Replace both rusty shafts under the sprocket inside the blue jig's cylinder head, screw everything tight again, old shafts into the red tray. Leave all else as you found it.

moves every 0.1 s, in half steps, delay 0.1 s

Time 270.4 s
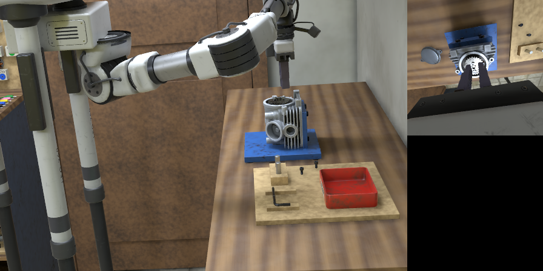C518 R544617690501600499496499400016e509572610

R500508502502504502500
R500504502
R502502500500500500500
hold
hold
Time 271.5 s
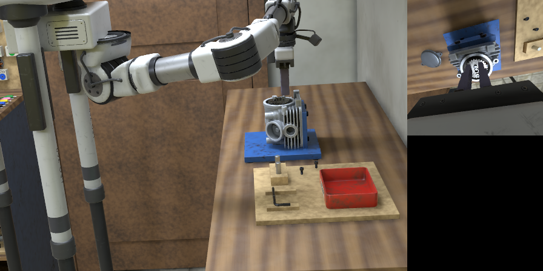C518 R544622691499600500493500400016e510575609

R500510500
R500508500
hold
R500502500
hold
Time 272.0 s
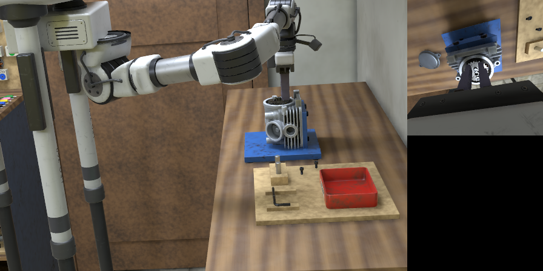C518 R544624691499600500493500400016e510576609

hold
R500500500500500500497
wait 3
R500500500500500500497
hold
R500500500500500500497
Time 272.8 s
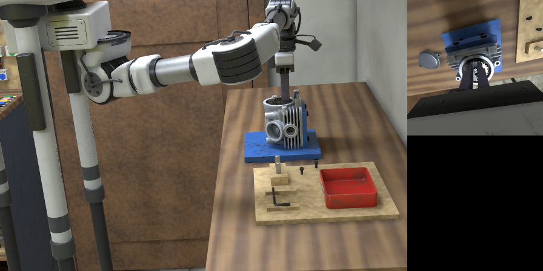C518 R544624691499600500493500400011e510576609

hold
hold
hold
R500498500500498500500
R500496500500494500500
R500494500500490500500
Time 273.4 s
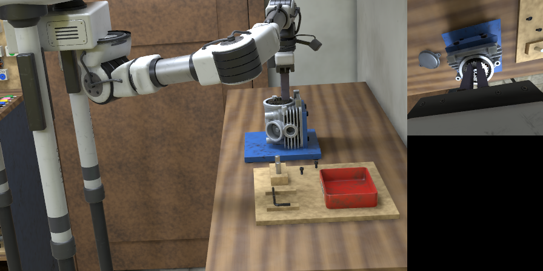C518 R544624691499600500495500400009e510576609

R500492500500490500500e498492500
R500490500
R500486500
R500482500500502500500
R500476498500506500500
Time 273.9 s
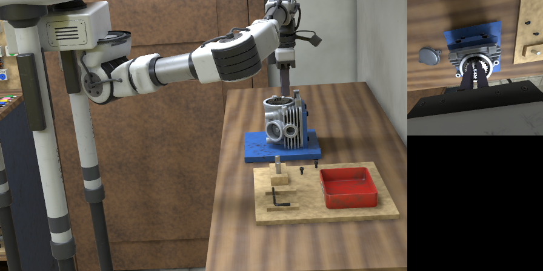C518 R544621691499600500499500400009e510574610

R500466490
R501462476
R504474444500502500500e472488461
R507494411e456498437
R508522395500504500500
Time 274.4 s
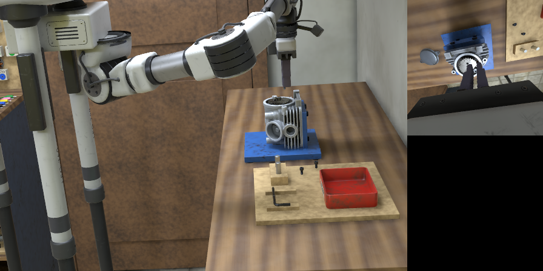C518 R545614679500600500496500400009e504571602

R507544393
R508562399
R508572408500502500500e451546444
R506584417e453542453
R506592428e459544462
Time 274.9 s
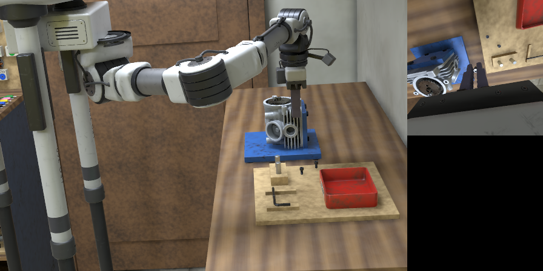C518 R546631653500600501493501400009e490583585

R503594447498502500500
R503590466
R502570482
R500550492
R500532500500500500500
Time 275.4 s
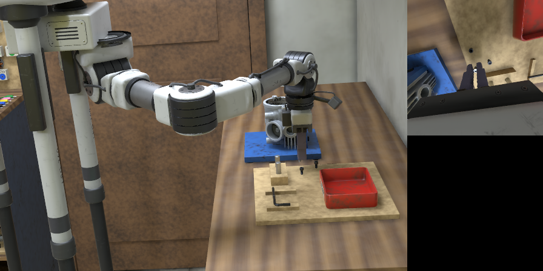C518 R547652644500600500493500400009e485595580

R500520500
R500510500
hold
hold
R500500500500500500507
hold
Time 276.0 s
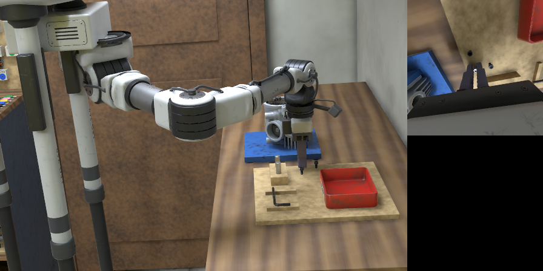C518 R547655644499600500493500400009e485596580

hold
hold
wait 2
R500498500
R500492500e500490500
R500486500e498486498
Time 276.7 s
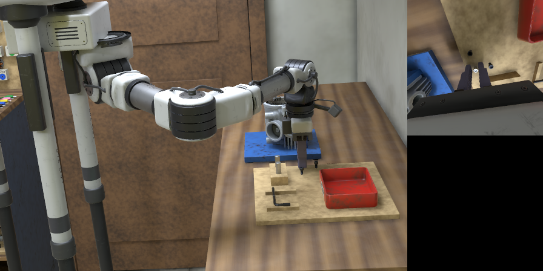C518 R547654644499600500493500400016e485595580

R500480500
R500470502
R500454502
R498436510
R495414523e510452508
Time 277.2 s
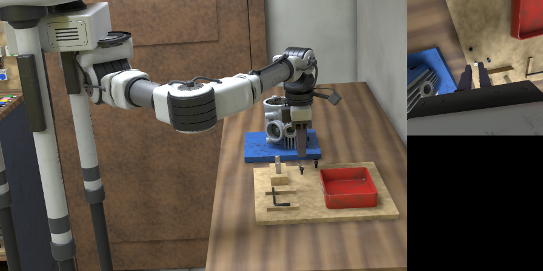C518 R547646645500600500493500400016e485592580

R489404541e520444519
R484404562e531444529
R480418582
R477434597
R475454607
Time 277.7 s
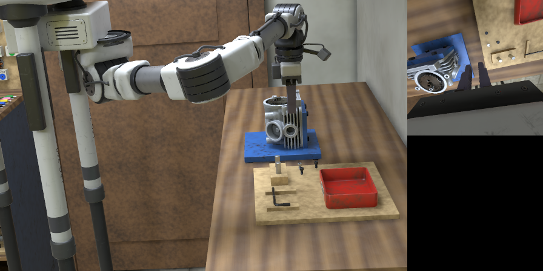C518 R542620664500600500492500400016e495577590

R473472613e555470567
R476488603e548476564
R479500586e539486556
R485506560e528494541
R492508539
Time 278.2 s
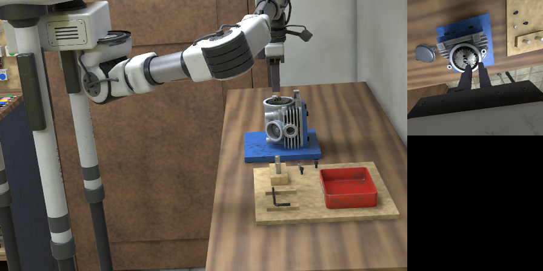C518 R537617688499600500492500400016e506571606

R495510523
R497510512
R499506504
hold
hold
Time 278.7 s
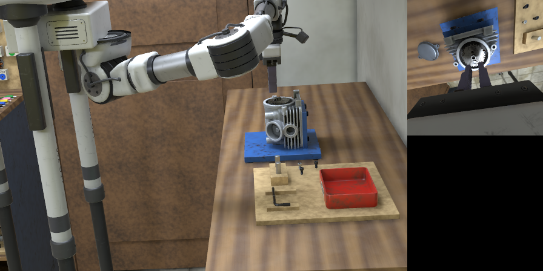C518 R536619692499600500492500400016e508572608

R500500500
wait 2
R500508500
R498516500
R498520502
R500518502
R500514500
R500512500
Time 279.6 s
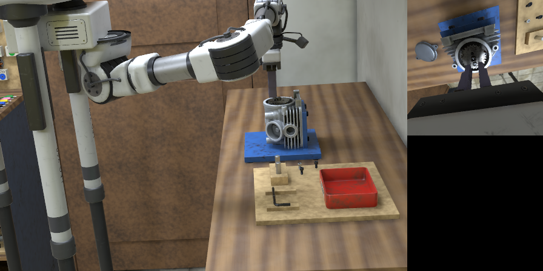C518 R536623692499600500492500400016e508574607

R500508500
R500504500
hold
hold
R500500500500500500497
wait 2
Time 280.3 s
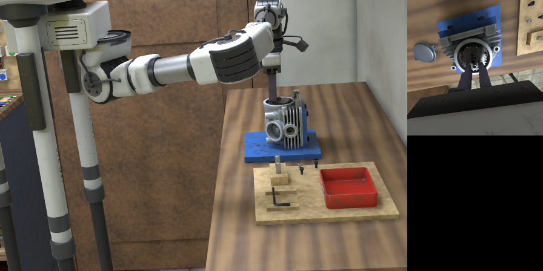C518 R536624692499600500493500400016e509575607

hold
R500500500500500500497
hold
R500500500500500500497
hold
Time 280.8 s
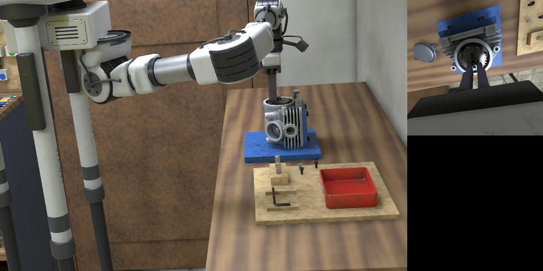C518 R536624692499600500493500400009e509575607

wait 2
R500498500500498500500
R500496500500494500500
R500494500500490500500
R500494500500490500500
R500490500
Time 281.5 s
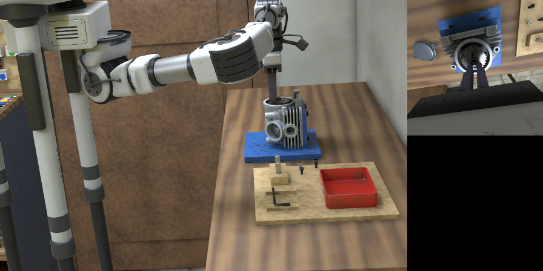C518 R536624692499600500497500400009e509575607

R500486500
R500482500500502500500
R500476498500506500500
R501464494e494476501
R505458485e489476494
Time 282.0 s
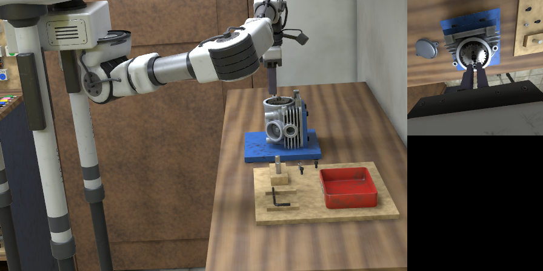C518 R536619692499600500497500400009e508573608

R516468456e479486475
R524486425500502500500
R530514408
R531540404500502500500
R531558406e459538444
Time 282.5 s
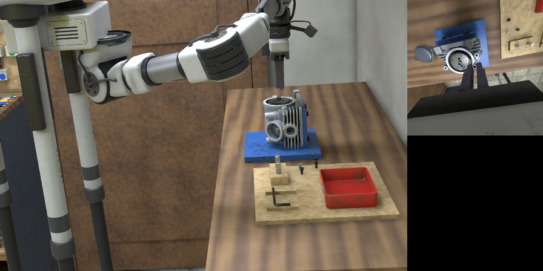C518 R541615675499600500495500400009e499575595

R530566408498502500500e460536450
R529570412e461542455
R528572416500502500500e463542461
R528576418e464542466
R528576420e469540473
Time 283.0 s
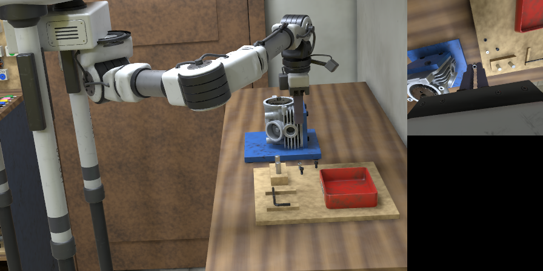C518 R548632653499600500494500400009e491584585

R523574431500502500500
R519566443
R514552464
R506540483
R501528494e495510497
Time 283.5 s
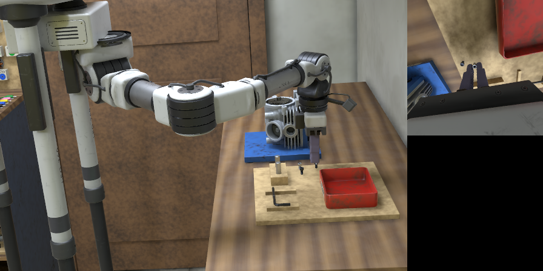C518 R554650636499600501493501400009e484594580

R500520498e500500500
hold
hold
hold
hold
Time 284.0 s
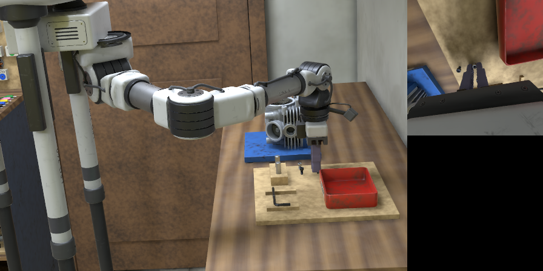C518 R554655635499600500493500400009e484595580

hold
R500500500500502498507
hold
R500500500500500500500
hold
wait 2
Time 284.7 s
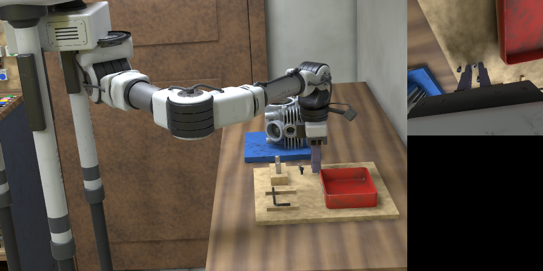C518 R554655635500600500492500400016e484595580

hold
R500496500
R500490500
R500482500
R500478500
R500486500
R500494500
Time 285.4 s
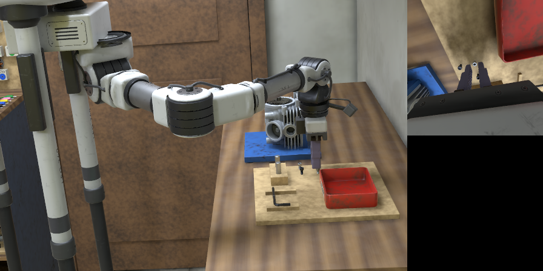C518 R554651635500600500492500400016e484594580

hold
R500500500
R500498500500500500505
R500478502
R499454506
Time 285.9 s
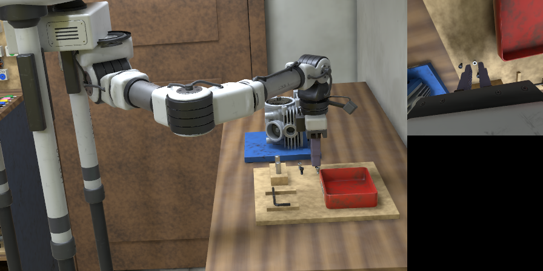C518 R554650635500600500492500400017e484593580

R494430517
R491412531e512450511
R487406550
R483412568
R477426585
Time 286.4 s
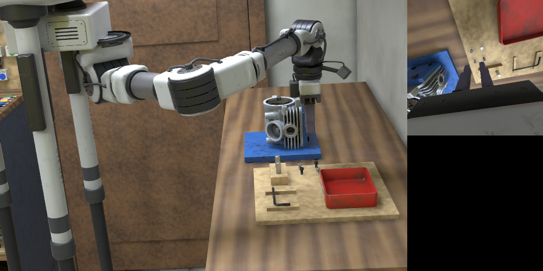C518 R551627646500600500492500400021e488581584

R475440595e542456544
R474454603
R472468609
R472480609500500500500
R473490605e546478563
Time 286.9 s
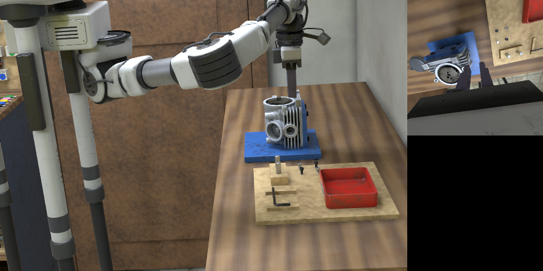C518 R544615674500600500492500400021e501573598

R477498587e537484555
R484504566e528492543
R489508543
R492510527
R497510516
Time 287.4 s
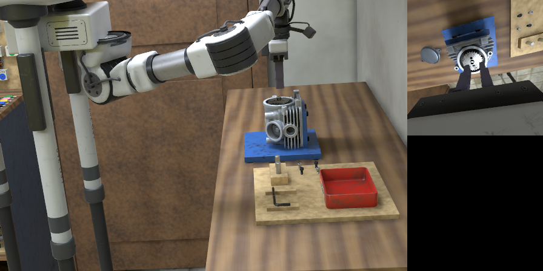C518 R540616690500600500492500400021e507570608

R498508508
R500504502
hold
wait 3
R500520500
R500538500
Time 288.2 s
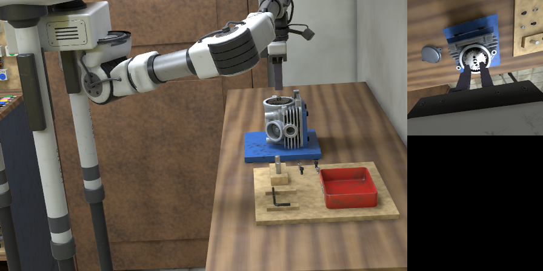C518 R540617691500600500492500400021e508571609

R500538500
R500528500
R500516500
hold
hold
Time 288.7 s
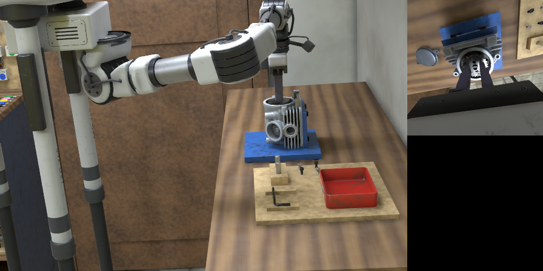C518 R540625691500600500492500400021e509575608

hold
R500500500500500500479
hold
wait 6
R500498500
R500496500
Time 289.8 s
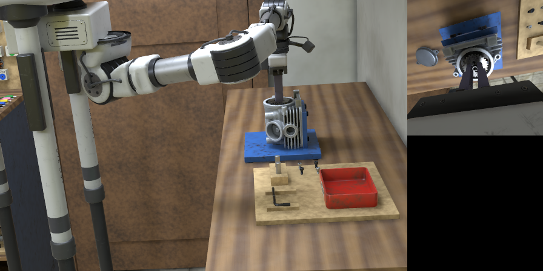C518 R540625691500600500492500400012e509575608

R500494500
R500492500
R500488500
R500484500
R500478500e498484502
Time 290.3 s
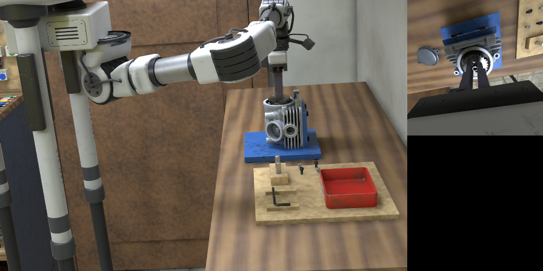C518 R540623691500600500492500400012e509575608

R500472502e497480503
R499464506e499480506
R493456515e503478515
R483452539e511470535
R473456568e520468558
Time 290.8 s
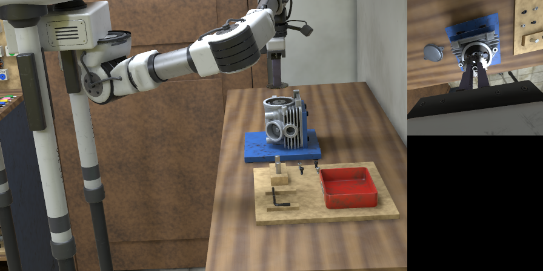C518 R539613694500600500492500400012e509570610

R466480589e527478571
R462510598e530490578
R465542595
R467564585
R473584570
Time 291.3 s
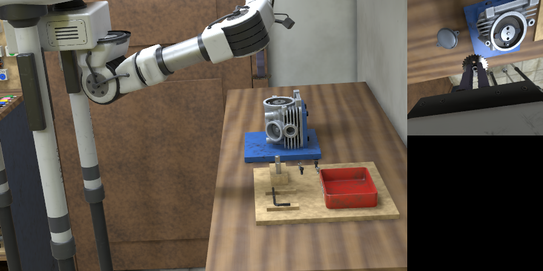C518 R529617720500600499492499400012e517567632

R477594557e520538547
R485604542e517542536
R489606530e514550528
R492602519e512554521
R495594511e508546512
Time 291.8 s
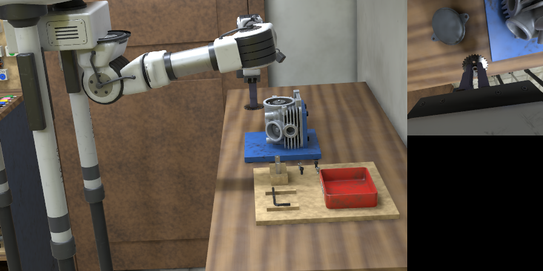C518 R525642730500600500492500400012e521577641

R497574505
R500552502
R500532500
R500522500
R500510500
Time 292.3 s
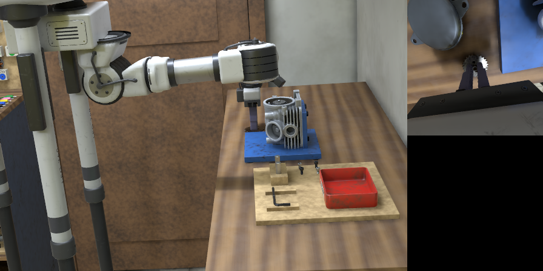C518 R525659732500600500492500400012e523587643

hold
hold
R500502500500500500516
hold
hold
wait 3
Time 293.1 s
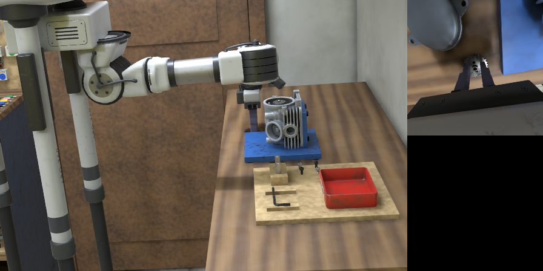C518 R525659732500600500492500400028e523587643

R500496500
R500490500
R500484500
R500476500
R500472500e498480498
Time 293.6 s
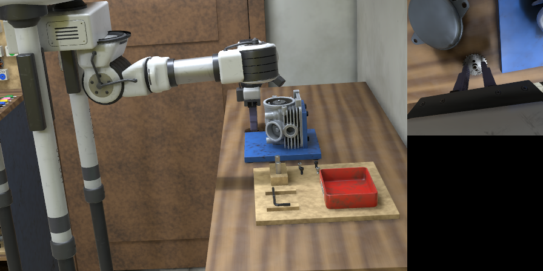C518 R525656732500600500492500400028e523586643

R500472500
R500480500
hold
R500498500
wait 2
R500476498500498500520
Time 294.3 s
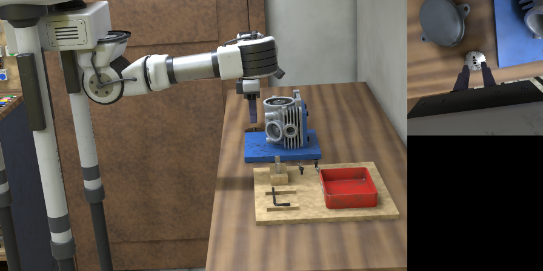C518 R525652732500600500492500400028e522583643

R501446496500494500500
R504416491500490500500e492456488
R508398483500486500500e489446485
R513390468500480500500e486452470
R519392451500472500500e483458457
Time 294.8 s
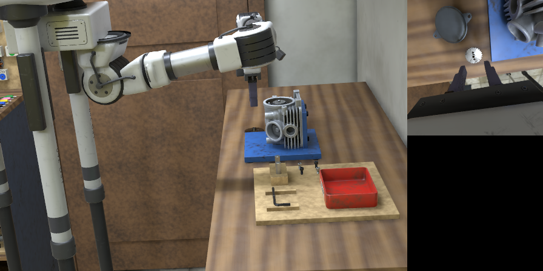C518 R526632729500600500501500400048e520573638

R528410426500462500500e478470440
R536434408498454500500e475488425
R541468394498450502500e474510414
R542496392500448502500e472524414
R536516408500452500500
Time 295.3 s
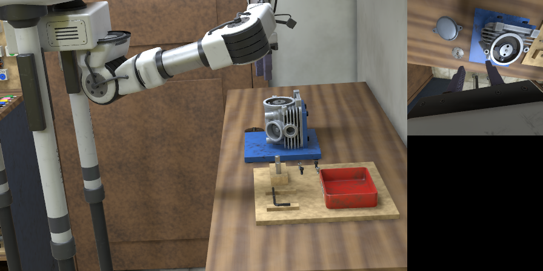C518 R535614706500600500540500408048e513571618

R528526428498462500500
R518524457498472500500
R509518477500482500500
R504512491500490500500
R501508496500494500500
